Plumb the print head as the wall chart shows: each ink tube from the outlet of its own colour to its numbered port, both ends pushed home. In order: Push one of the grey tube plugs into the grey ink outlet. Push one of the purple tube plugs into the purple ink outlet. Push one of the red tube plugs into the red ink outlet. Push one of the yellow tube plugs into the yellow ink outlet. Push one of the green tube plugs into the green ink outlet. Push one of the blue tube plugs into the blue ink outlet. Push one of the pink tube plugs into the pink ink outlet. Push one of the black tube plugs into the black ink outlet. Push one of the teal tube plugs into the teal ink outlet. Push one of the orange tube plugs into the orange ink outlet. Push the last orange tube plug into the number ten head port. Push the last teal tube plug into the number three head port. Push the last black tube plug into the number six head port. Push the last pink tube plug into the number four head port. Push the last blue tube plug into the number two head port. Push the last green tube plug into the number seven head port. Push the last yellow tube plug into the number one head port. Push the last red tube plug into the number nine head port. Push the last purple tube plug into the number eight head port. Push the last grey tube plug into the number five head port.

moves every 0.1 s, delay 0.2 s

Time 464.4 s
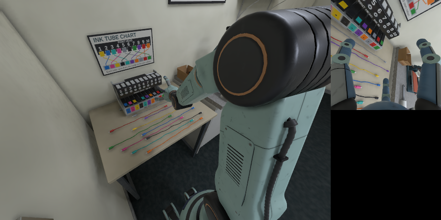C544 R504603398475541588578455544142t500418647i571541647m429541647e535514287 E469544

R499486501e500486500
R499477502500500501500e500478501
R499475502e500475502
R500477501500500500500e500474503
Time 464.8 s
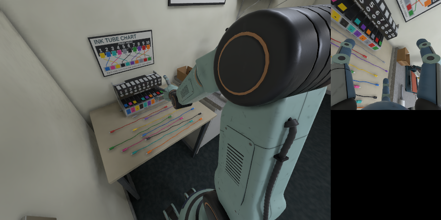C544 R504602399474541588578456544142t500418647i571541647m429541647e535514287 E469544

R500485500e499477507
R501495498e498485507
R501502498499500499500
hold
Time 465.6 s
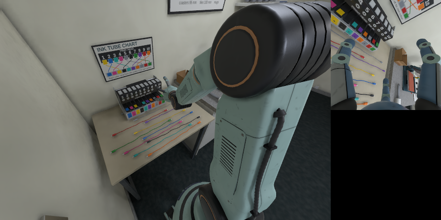C544 R504604399475541587578455544142t500418647i571541647m429541647e534513290 E469544

B509492502
B518484504
B526477506
B532472508
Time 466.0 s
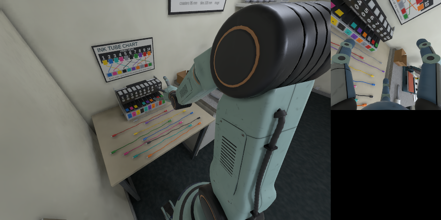C544 R504604399475541588578455544142t500418647i571541647m429541647e535513291 E469544

B536470509
B537469509
B534471509
B530474508
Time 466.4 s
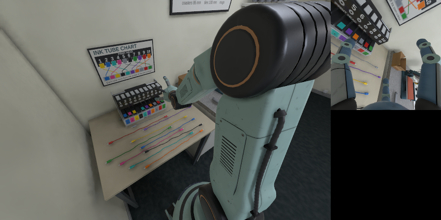C544 R504604399475542587578455544142t500418647i571541647m429541647e534513287 E469544

B525479506
B516486504
B507494502
hold
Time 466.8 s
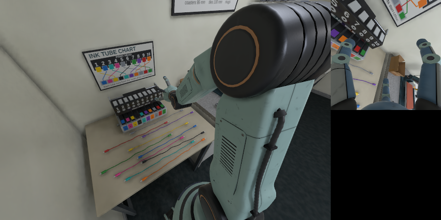C544 R504605399475542587578455544142t500418647i571541647m429541647e534513289 E469544

hold
hold
hold
hold
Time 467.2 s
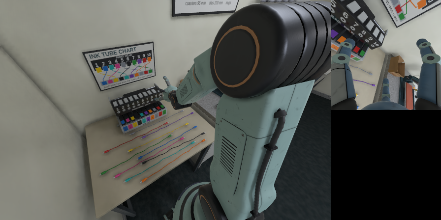C544 R504604399475541587578455544142t500418647i571541647m429541647e535513290 E469544

hold
hold
E505502
E525511
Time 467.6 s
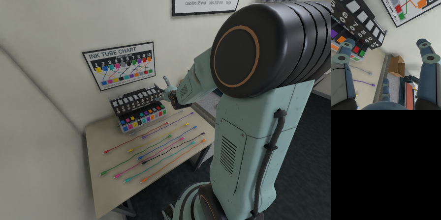C544 R504604399475542587578455544142t500418647i571541647m429541647e535513290 E469544

E550522
E565528
E558525
hold
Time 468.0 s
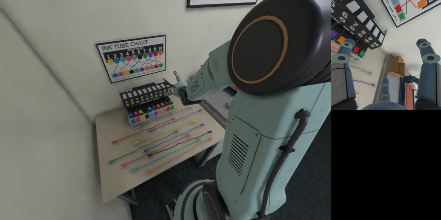C548 R532603398489542590584455531142t500418647i571541647m429541647e544512285 E478548

hold
hold
hold
hold
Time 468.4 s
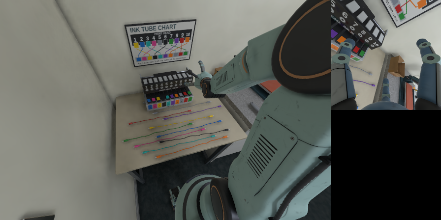C551 R552602393501542591587455520142t500418647i571541647m429541647e550511280 E486551

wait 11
R494497499t500511500i491495500m509495500
R487495498t500512500i490494500m510494500
R477502497499498500500t500511500i490495500m510495500
R468511496498495500500t500507499i491495499m509495499
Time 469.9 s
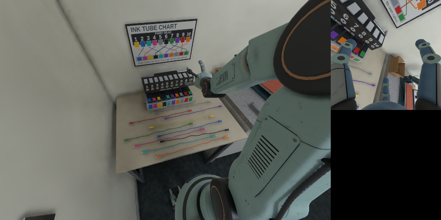C551 R550601393501541591587455520130t500427647i564537647m437537647e550510278 E486552

R464517496496490500500t500506500i491495500m509495500
R463520495494485499500t500505500i491494500m509494500
R465523495493483499500t500506500i490494500m510494500
R465526495493482499500t500507500i490494500m510494500
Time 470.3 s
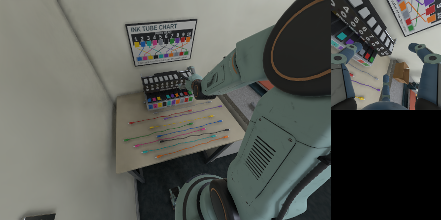C551 R535607391489547588583456534109t500435647i553531647m447531647e548512281 E486552

R468527496493482498500t500508500i490494500m510494500
R470529497493482498500t500508500i490494498m510494498
R472531496492482497500t500508500i490494494m510494494
R473532496493482497500t500508500i490494490m510494490
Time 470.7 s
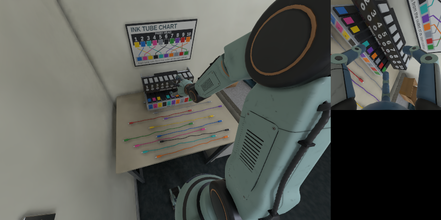C551 R520619389469556577570459559084t500444647i541524646m459524646e546515290 E486552

R474533497494482497500t500508500i489494488m511494488
R475535497494482496500t500511494i490494491m510494491
R476535496494482495500t500512491i490495495m510495495
R477535496494482495500t500512489i492495499m508495499
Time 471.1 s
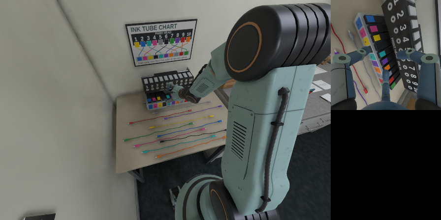C551 R507634387454565560549462579056t500455646i528516634m473516634e543522301 E486552

R478535497495482495500t500513491i495497500m505497500
R478535498495483495500t500510494i497498500m503498500
R479535497495483495500t500507497
R481533497496484495500t500505499
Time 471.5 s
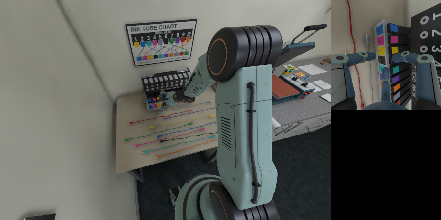C551 R496652385445574539520467592033t500472633i520511633m480511633e540532313 E486552

R484530499498488496500t500504500
R487526499499492497500t500498500i496498498m504498498
R490521499499495498500t500502500i499500500m501500500
R494515500
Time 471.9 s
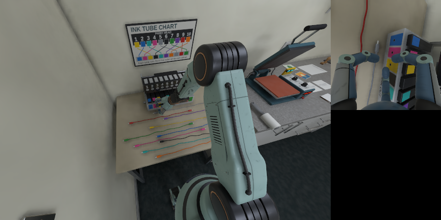C551 R490663384444578527503469595029t500476633i519511633m481511633e535542321 E486552

R497509501500499500500
hold
Ri501500500m499500500
hold
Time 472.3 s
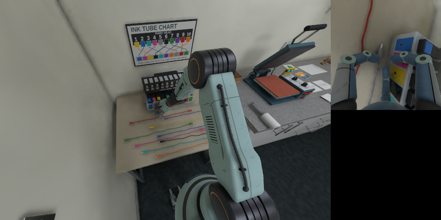C551 R488667384444579526501469595028t500478633i519511633m481511633e534546323 E486552

hold
R497504500500498500500t500501499i498499499m502499499
R495508500500495500500t500503498i495497497m505497497
R495510500500494500500t500502499i498499499m502499499
R496509500500494500500t500503499i496498498m504498498
R498509500500496500500t500500502i502501502m498501502
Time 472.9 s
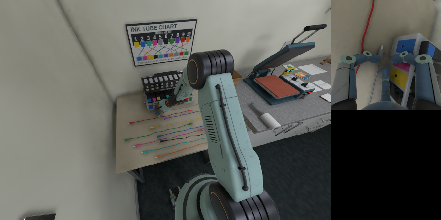C551 R487670384443579523496469595023t500479631i516509631m484509631e533548325 E486552

R500508501500498500500
R500507500t500499501
R500505500
R500505500t500499500
